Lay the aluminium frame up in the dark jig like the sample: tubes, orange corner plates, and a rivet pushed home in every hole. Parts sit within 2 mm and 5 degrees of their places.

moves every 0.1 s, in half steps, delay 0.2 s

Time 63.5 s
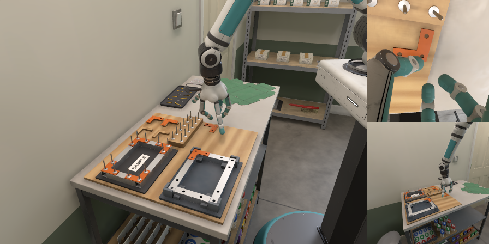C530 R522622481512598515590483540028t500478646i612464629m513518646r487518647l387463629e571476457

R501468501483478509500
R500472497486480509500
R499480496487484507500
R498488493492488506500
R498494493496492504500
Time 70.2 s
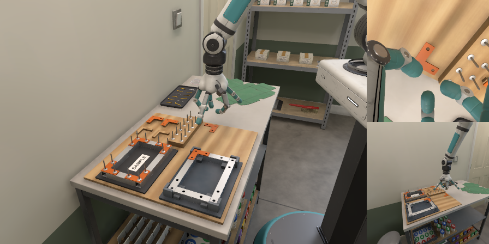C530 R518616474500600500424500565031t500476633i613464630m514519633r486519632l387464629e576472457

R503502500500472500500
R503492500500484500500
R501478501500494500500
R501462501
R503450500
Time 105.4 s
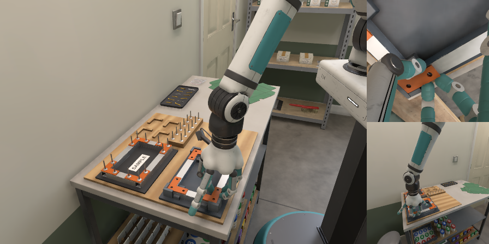C530 R514628384495600498592504460019t500482647i602467639m510514646r490514646l398467638e570482412

R503502503
Rt500506497m500497500r500496499
hold
hold
hold
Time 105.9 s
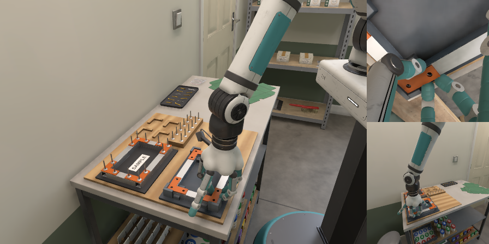C530 R514628384495600498592504460019t500483647i602467639m510514646r490514646l398467638e570482412

R501498501t500503499i501500499m500498499r500498499
Rt500499500i501500500m500500499r500500499l499500500
Rm500501500r500501500
Rm501501500r499501500
Rt500499499m501501500r499501500
Rt500499500m502501500r498501500l501500501
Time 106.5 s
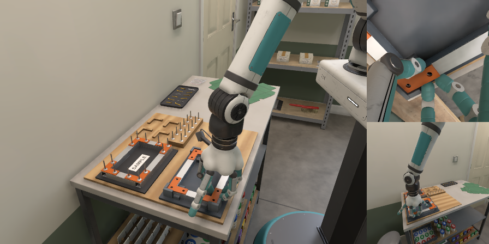C530 R514628384495600498592504460021t500481647i601467639m510515646r490515646l398467638e570482412

R501496501t500497500m502502500r497503500l502500502
R501494501t500498500r498502500l501500501
R501484501
R503470503500502500500r499501501l499500499
R502448507500512500500i501499499l498500499
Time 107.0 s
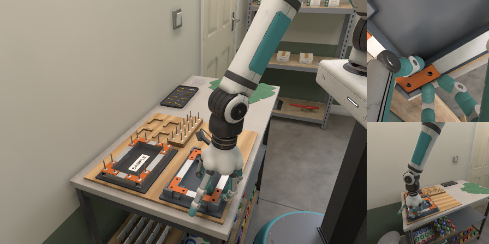C530 R513627384495600498592504460027t500478646i602467638m512517646r488518646l398467639e570482412

R496434516500522500500i506498496l494498495
R487438540499528499500i508497494l492497493
R476452566499534496500i508497493l494498495
R469474584500536497500i506498495l496498496
R466492590500536497500l496498496
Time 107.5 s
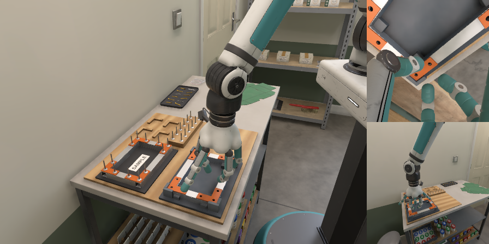C530 R511613392496600499581503442028t500478646i609464633m513518646r487518647l396466637e576474419

R468498591500536497500l490497491
R466498593499536499500i503499497l490497491
R466498593500538500500
R466498593501538499500l496499496
R468500591501536499500
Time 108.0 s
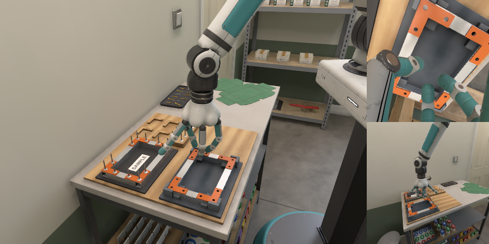C530 R501612417497600499556500417028t500478646i611464631m513518646r487518647l390464632e571475431

R468502591501536499500i503499497
R469504590501534499500l498499498
R469508584501534499500
R475512573500530500500
R480518558500524500500l496499496
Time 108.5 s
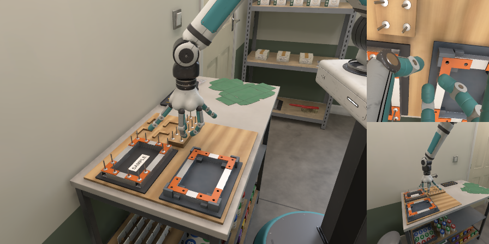C530 R492613441499600500525500403028t500478646i612464630m513518646r487518647l391465633e565479442

R489520537500516500500
R495518517500510500500
R499510507500506500500
hold
hold
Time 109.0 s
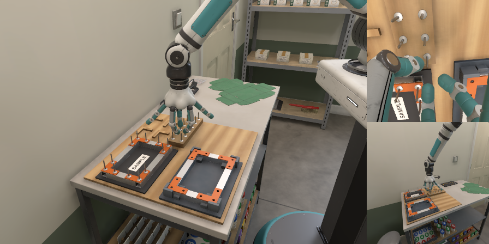C530 R488618450500600499511499401028t500478646i612463630m513518646r487518647l391465633e561484446

hold
R503500503t500503500i501500499m498498500r502496499
R503506503t500505500m497496500r503495499
R503522503r503495500
R501536501t500505500m497496500r503496500
R501534501t500501500m500499500r501500500
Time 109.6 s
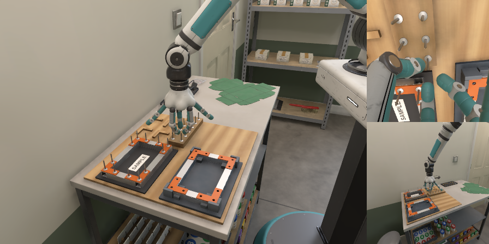C530 R488620450500600500511500401020t500483646i611464631m511515647r489514646l391465633e560485446

R501524501t500504498i500500499m498497498r502497498l498499498
R504510501t500501500i502499498m499499500r501499500l496498496
R504502501t500501500m499499500r501499500l497499497
Rt500503499i501500499m498498499r502497499l499499499
Rt500504498i497501503m498497498l503501502
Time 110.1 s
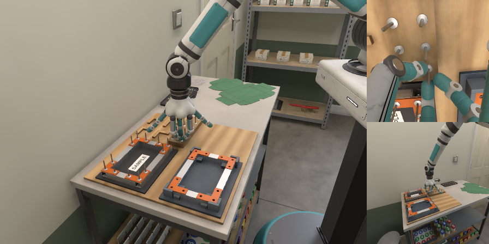C530 R489626450500600500511500401013t500486646i610464632m509512646r491512646l390464632e558489446

R501498501t500502501i502500498m499498501r501498501l497499497
Rt500502501m499498501r502498501
Rt500502502r502498501
R501498501t500504500i502499498m497496500r503496500
Rt500504500r504496500
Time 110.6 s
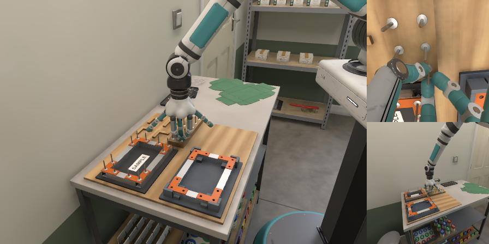C530 R488626450500600500511500401008t500489646i611464631m508510647r493510647l389464630e558489446

Rt500505500m496496500r505495502
R501496501t500503500m495495502r504495502
R501488501t500502498i499500501m498498498r503496496
R501478501t500505495i495501504m496495494r505493491l504502504
R503464500t500508494i494502505m495494491r505493491l506502505
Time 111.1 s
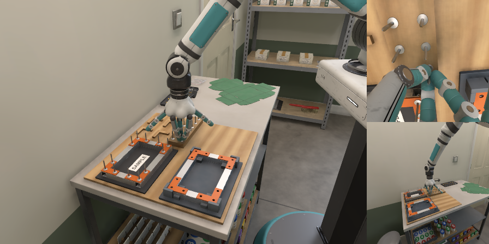C530 R488625450500600500511500401000t500492648i613463629m506507650r495506651l388463629e558488446

R507452496i494502505m496495494r504495494l506502505
R515446481t500506497i494502505m496495496l506502505
R525446463i494502505l506502505
R537462441i494502504r505493495l506502505
R545484430i494502504l506502504
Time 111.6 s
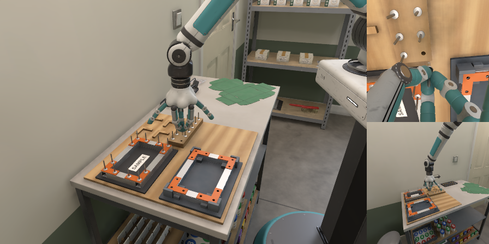C530 R491613446500600500511500401000t500494646i604466636m506507646r495506647l395466636e565480444

R543508436i494502504m496494496l506502504
R532520450i494502504
R519526471i493502504l505501503
R511524488500500500500
R507514498
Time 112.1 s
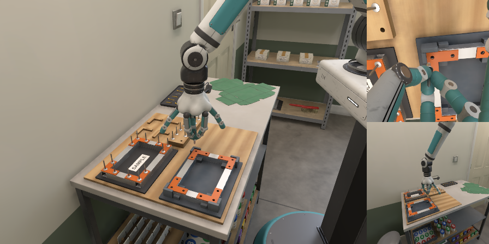C530 R500615430500600500511500401000t500494646i595469642m506507646r495506647l403469642e568477437

Ri497501502l502501501
hold
hold
Ri499501500l502501501
R500502503
R500508503
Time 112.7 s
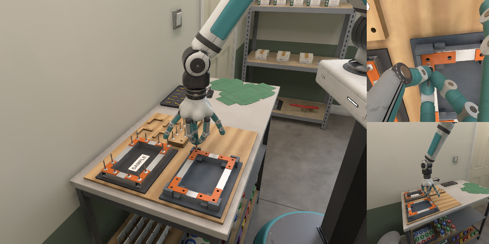C530 R501617430500600500511500401000t500494646i590470645m506507646r495506647l407470644e568478436

R500510503i499500500l502500501
R500510503
R501510501
R503508503
R503508503
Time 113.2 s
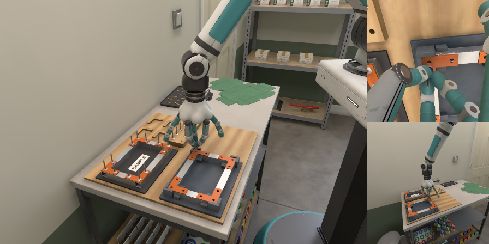C530 R500620430500600500511500401000t500494646i589471645m506507646r495506647l409470645e566479436

R503508503
R501508501
R501508501
R501508501
R501508501
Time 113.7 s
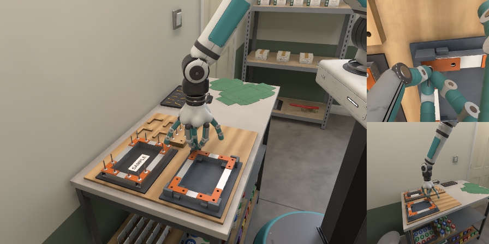C530 R500623430500600500511500401000t500494646i589471645m506507646r495506647l409470645e564481436

hold
hold
hold
hold
hold
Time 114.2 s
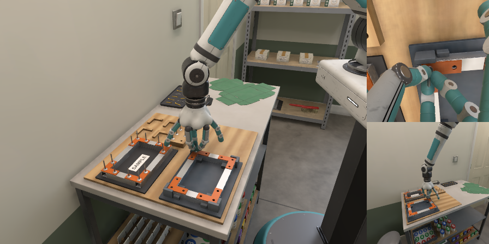C530 R500624430500600500511500401000t500493646i589471645m506507646r495506647l409470645e564482436

Rt500504498m497496497r503495497
R503496503t500501499m499498499r501498499
Rt500499500m500501500r500501500
Rr500501500
Rt500499500m501501500r500501500
R501496501r499501500
R501484501t500497500m502502500r498502500
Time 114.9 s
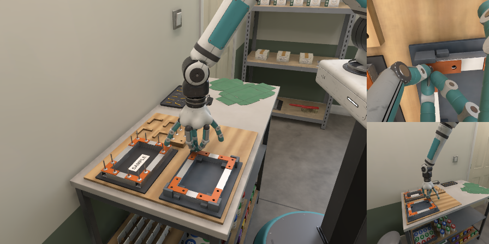C530 R500624430500600500511500401003t500492646i589471645m507508647r494508647l409470645e564481436

R501466501t500496500m502503500r498503500
R503444503i507498497r498503500l494498496
R502432507t500497500i513496492m500501500l487496492
R492440537i513496492m500501500l484495489
R480460570i513496491l487496491
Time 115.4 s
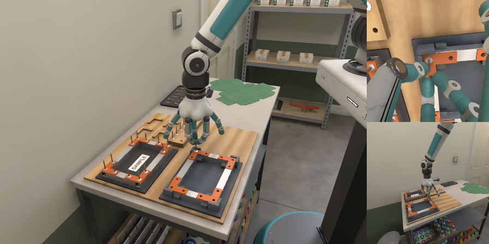C530 R500615430500600500511500401010t500488646i592470644m509511647r493510647l407469643e568477437

R473484591i510497493l489497492
R472504595i508497494l493498494
R475532584i506498495l495499496
R481554565i505498496
R491564538
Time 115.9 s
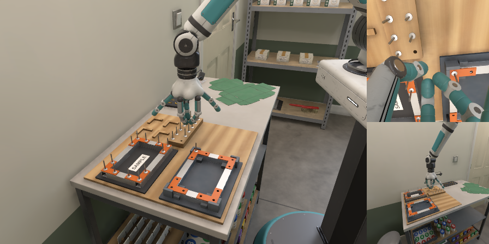C530 R493611453500600500511500401011t500487646i609464632m509511647r492511647l389464630e567478447

R497560514
R503546503
R503530500
R501514501
hold
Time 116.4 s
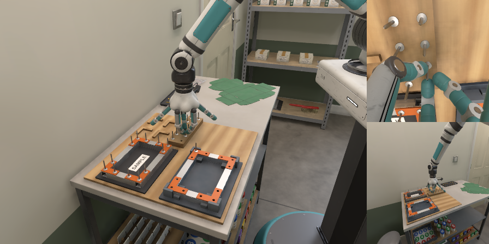C530 R492626457500600500511500401011t500486646i613463629m509511647r492511647l387464629e560487450

hold
R503498500
Rt500501501m499499500r502498500
R501498501t500504501m497496500r504495500
hold
Rt500506500m497496500r505494501
Rt500506500m495495501r505494501
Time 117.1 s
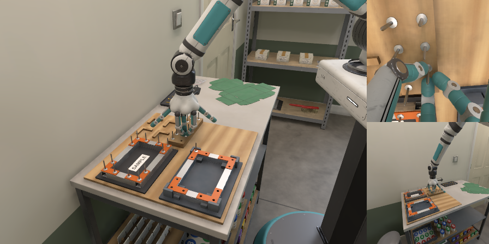C530 R492626458500600500511500401006t500489647i613463629m508509647r494508648l387464629e559487450

Rt500505499m494494501
Rt500503498m496496499r504495497
Rt500506496i498501502m496495494r505493494l502500502
R501498501t500509494i494502505m495493492r506492493l506502505
R501490501i493503506m496494493r505494494l507502506
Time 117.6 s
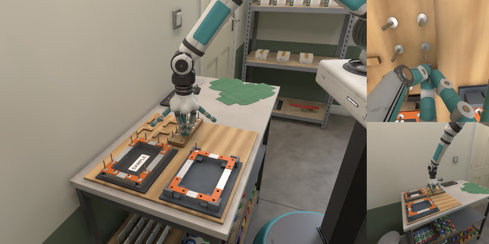C530 R492626457500600500511500401000t500492648i613463629m505506649r496505650l387464630e559487450

R501478501t500508495i494502505l506502505
R503464500i494502505r505494496l506502505
R503454494t500506496i494502505m495493494r504495497l506502505
R505452474i494502504m494492494l506502504
R509454453i494502504r504496497
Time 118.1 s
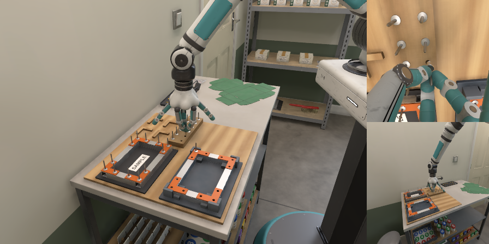C530 R492619457500600500511500401000t500494646i603466637m507507647r497504648l396467637e562483449

R513470429
R515488412i495501503l505501503
R515500406l506502504
R514502411
R514506425
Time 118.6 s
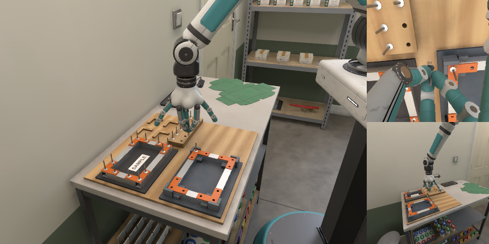C530 R495613437500600500511500401000t500493646i596469642m507507647r497504648l404469642e567478440

R513510440i498501501l501500500
R509514462
R505516480
R504510493i498501501m495492495l502501501
hold
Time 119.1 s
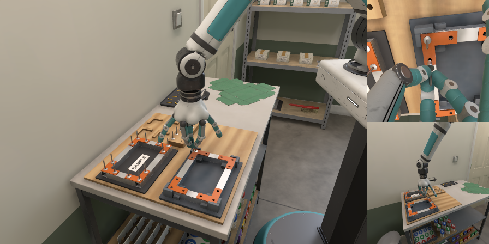C530 R497617422500600500511500401000t500493646i593470644m507507647r497504648l407470643e566480433

hold
hold
hold
R499498501t501506496i498500500m493492494r503497498l501500500
R497498500
R496500499
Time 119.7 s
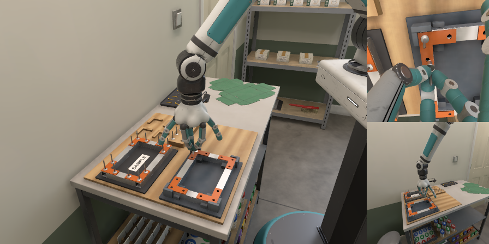C530 R497617422500600500511500401000t500493646i592470644m507507647r497504648l409471645e566480432

R496504499t501506497i499501501l501500500
R500508500
R501508501
R501508501
R501508501
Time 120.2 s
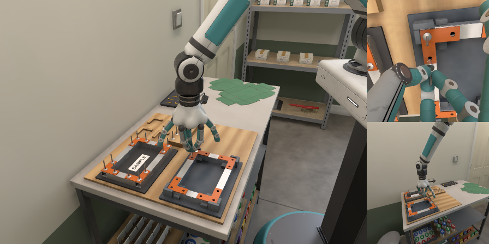C530 R496619421500600500511500401000t500493646i589471645m507507647r497504648l411471645e564481432

R503508503
R503504503
hold
Rt501506496m493491493r503498498
hold
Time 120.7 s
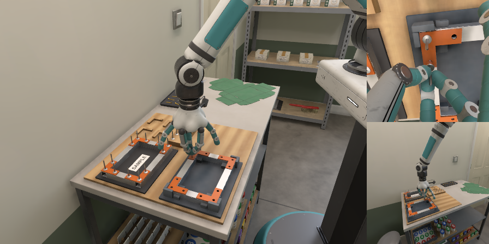C530 R496621421500600500511500401000t500493646i589471645m507507647r497504648l411471645e563482432

hold
R501502501
R503508503
R503510503
R501508504
R500506503
R501506501t501507497r502498499
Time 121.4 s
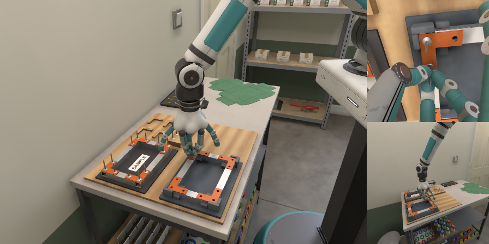C530 R496623422500600500511500401000t500493646i589471645m507506646r497504648l411471645e562484432

R503504503t501507497
Rt501507496m493491493
Rt501506496m494491494
Rt501506496
Rt501505498m495493496r502499499
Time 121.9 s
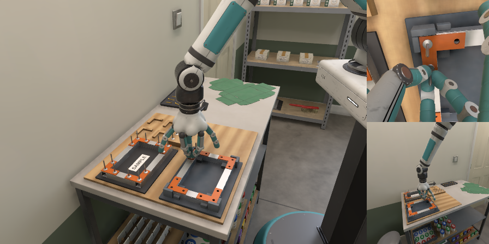C530 R496624422500600500511500401000t500493646i589471645m507507646r497504648l411471645e562484432

R501498501t500502500m498498499r501500500
Rt500499500m500501500r499501499
R503498500
Rt500499499m500501499r499502498
Rm500501499r499502499
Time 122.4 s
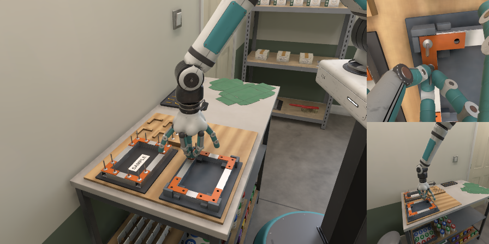C530 R496624422500600500511500401000t500492647i589471645m508508647r496504648l411471645e562484432

R501494501t500497500m502502500r498503500
R500484503t500494500i508497496m503504500r496506500l492498496
R503468503t500495500i513496492m502504500l487496493
R503448503i513496492m500502500l487496492
R499432507i513496491m499500500l487496491
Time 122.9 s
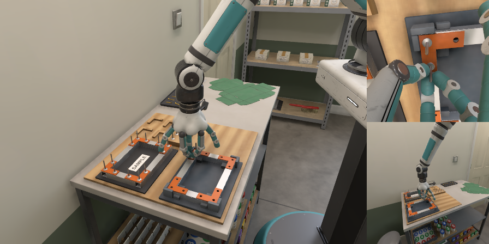C530 R496622422500600500511500401008t500488646i592470644m509510647r494508646l407470643e564482432

R488430527i511496491l489496492
R477438553i510497492
R465464577m499500500l494498495
R459490588i504499497
R458508590
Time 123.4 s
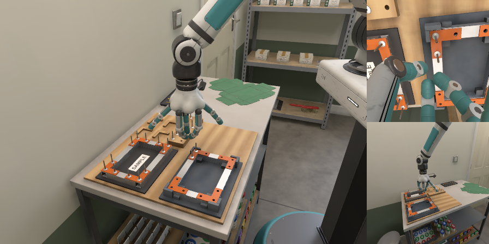C530 R492606429500600500511500401012t500486646i610464631m509511646r492511646l390464631e568476438

R459520586
R469544570l498499498
R478564551
R489568528
R499562510l499500499
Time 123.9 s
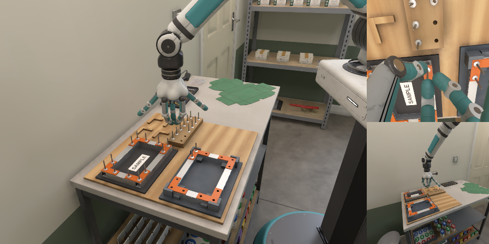C530 R482613451500600500511500401012t500486646i613464629m508511647r492511646l388464630e559487447

R503546503
R503528500
R503512500
hold
hold
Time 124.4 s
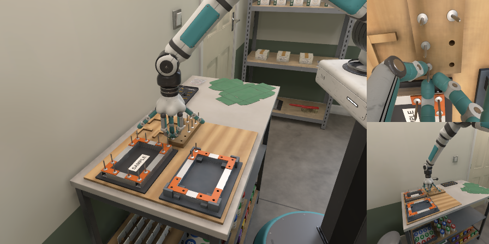C530 R481626453500600500511500401012t500486646i613464629m508511647r492511646l387463629e555493448

R501498501
Rt500501500m499499500r501499500
Rt500504500m497496500r503496500
hold
Rt500504501m497496500r503496500
Rt500504501m496495501r504495501
Rt500504500m495494502r505495502
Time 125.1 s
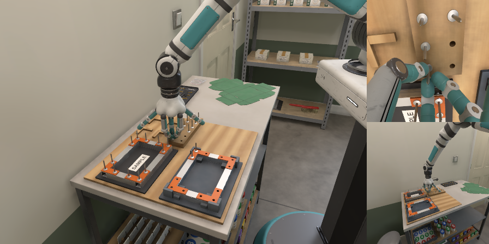C530 R481626453500600500511500401006t500489646i613464629m507509647r493508647l387463629e555493448

R503496503r505495501
R503488503t500505497i499500501m496495495r504495495l502501502
R501478501t500508495i496501504m494492492r505493492l505502505
R501464499t500510494i492502506m494493492l506502505
R503452494t500509495i493502506m495493494l506502505
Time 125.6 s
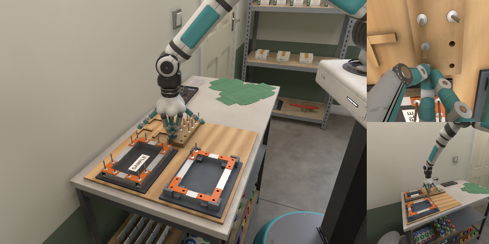C530 R481625453500600500511500401000t500491647i612464630m505506650r495505650l388464630e556492448

R504442482t500507496i494502505m495493494l506502505
R506438462i494502505r505493495l506502505
R507450435i494502505l506502505
R510468412l506502504
R509486401
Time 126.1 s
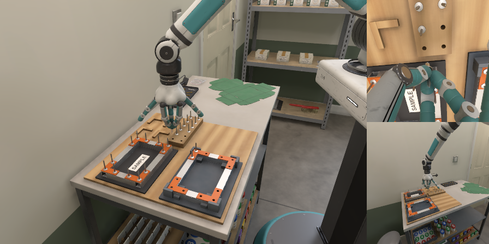C530 R481611447500600500511500401000t500493646i603467638m505506648r495506648l396467637e562484443

R512494398
R514500399l503501502
R512502401l505501503
R511508402
R511514408
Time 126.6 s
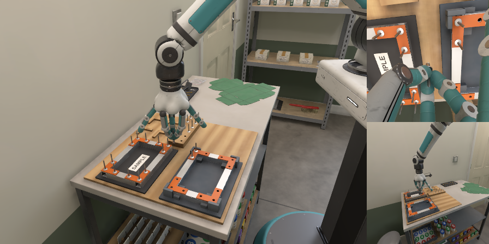C530 R484609419500600501511501401000t500494646i599468641m505507648r495506648l402468641e563483430

R510520423
R507526443
R504528467
R503524486
R503512497
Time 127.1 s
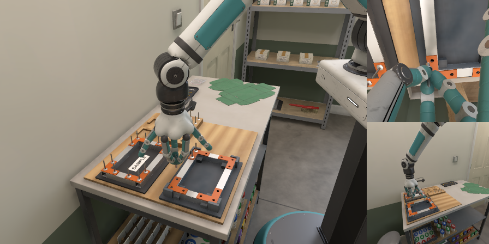C530 R486614398500600501511501401000t500494646i598468641m505507648r495506648l406469643e561488421

R504502501
hold
hold
hold
R501502501
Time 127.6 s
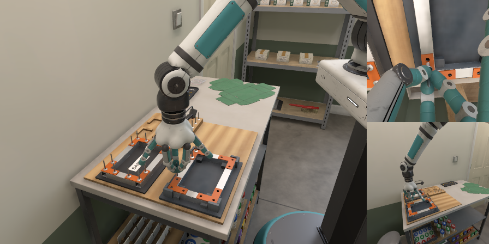C530 R486617397500600500511500401000t500494646i598468641m505507648r495506648l406469643e561489421

R501508501
R501510501
R501508501
R501508501
R501508501
R503508503
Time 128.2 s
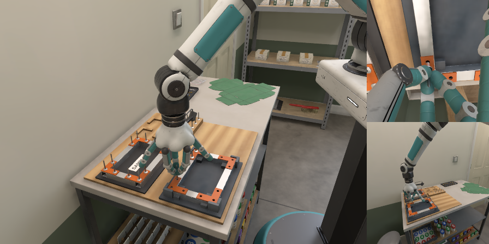C530 R486620397500600500511500401000t500494646i598468641m505507648r495506648l406469643e560490420

R503508503
R503508503
R503508503
R501508501
R501506501
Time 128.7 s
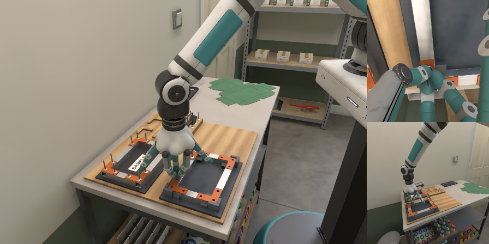C530 R486623397500600500511500401000t500494646i598468641m505507648r495506648l406469643e559492420

R501502501
hold
hold
Rt500503498m498496498r502496498
Rt500501500i501500500m500500501r501500500
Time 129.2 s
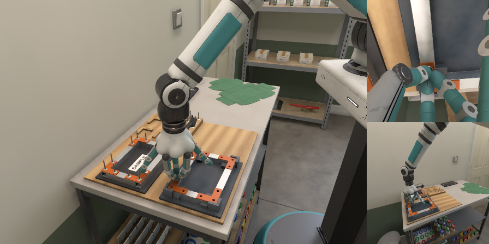C530 R486624397500600500511500401000t500493646i598468641m505506647r495506647l406469643e558493420

R503496503t500499500m500501500r500501500
Rr500501500
R501498501t500499499m500501499r499501499
R501496501t500499499i499500501m501501499
R501484501t500495499i500500501m503504499r497504499l499500499
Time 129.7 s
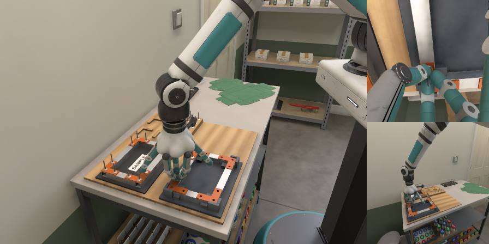C530 R486624397500600500511500401002t500492647i599468641m506508648r494507648l406469643e558493420

R501468501t500494500i507498495l490497494
R501446504t500496501l488496492
R504430510i511496491m501501500r499502500l489496492
R506420528l494498495
R509426551i507497494l495499496
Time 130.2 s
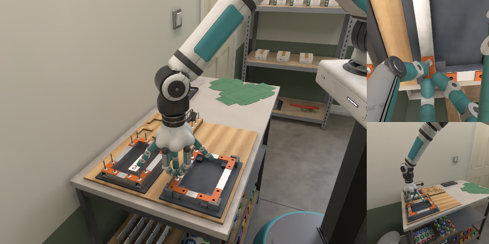C530 R486616397500600500511500401012t500486646i604467637m509511647r492511647l397466637e562486421

R511452578l496499497
R513480596i503499497m499500500l496499497
R515496603l496499497
R515498603l496499496
R516498602l496499496
